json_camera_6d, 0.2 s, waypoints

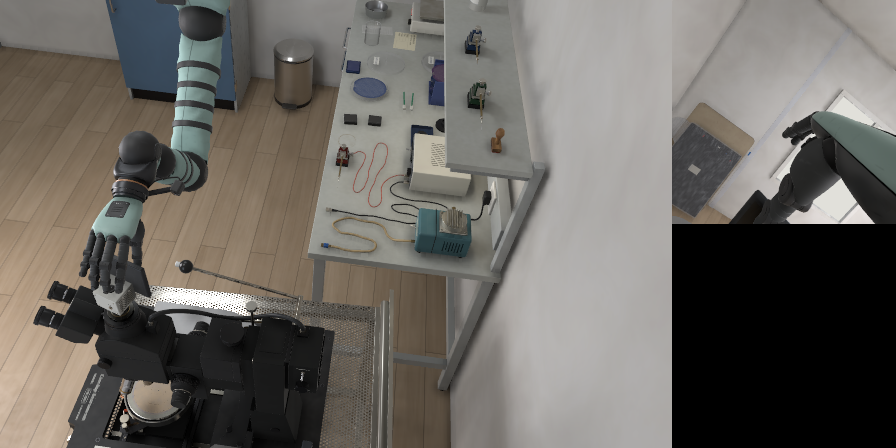R -386 91 1092, -10 95 30, -5 30 -95, 96, tips 15 -13 123, 26 106 124, 5 106 125, -16 106 122, -39 100 104. Base. Camera 1548, 6 -66 -75
{"arm": {"position": [-0.386, 0.091, 1.092], "rotation": [0.993, 0.113, -0.017, -0.050, 0.296, -0.954], "gripper": 0.096, "thumb": [0.015, -0.013, 0.123], "index": [0.026, 0.106, 0.124], "middle": [0.005, 0.106, 0.125], "ring": [-0.016, 0.106, 0.122], "little": [-0.039, 0.100, 0.104]}, "base": [0.000, 0.000, 0.000]}

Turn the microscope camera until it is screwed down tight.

{"arm": {"position": [-0.381, 0.107, 1.079], "rotation": [0.994, 0.109, -0.007, -0.039, 0.294, -0.955], "gripper": 0.096, "thumb": [0.015, -0.011, 0.124], "index": [0.026, 0.106, 0.124], "middle": [0.005, 0.106, 0.125], "ring": [-0.017, 0.106, 0.122], "little": [-0.039, 0.102, 0.104]}, "base": [0.000, 0.000, 0.000]}
